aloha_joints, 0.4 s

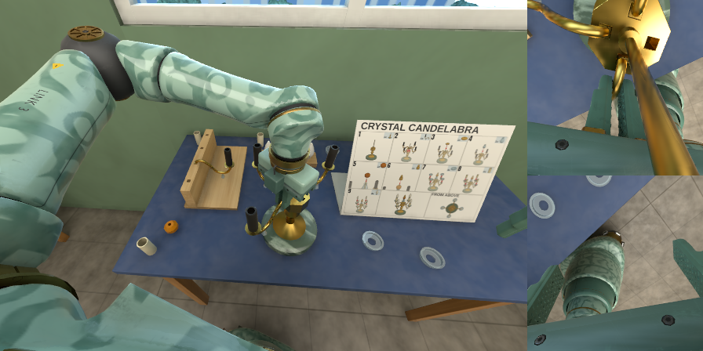R joints 130 71 -112 118 -115 113 -160, 408 -341 280, 0 0 -100, -20 -98 0, 110. L joints 109 27 -102 116 -113 95 33, 401 77 201, 0 0 -100, -43 -90 0, 8. Torso joints 311. Base. Head 21 48. Camera 150 28 565, 63 24 -74, 36 -93 0
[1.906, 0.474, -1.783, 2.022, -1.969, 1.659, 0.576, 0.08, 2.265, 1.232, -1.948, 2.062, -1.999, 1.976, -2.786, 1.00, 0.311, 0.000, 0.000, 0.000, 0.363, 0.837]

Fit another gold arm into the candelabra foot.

[1.897, 0.474, -1.789, 2.024, -1.979, 1.653, 0.588, 0.18, 2.266, 1.233, -1.948, 2.063, -1.999, 1.977, -2.786, 1.00, 0.311, 0.000, 0.000, 0.000, 0.363, 0.837]
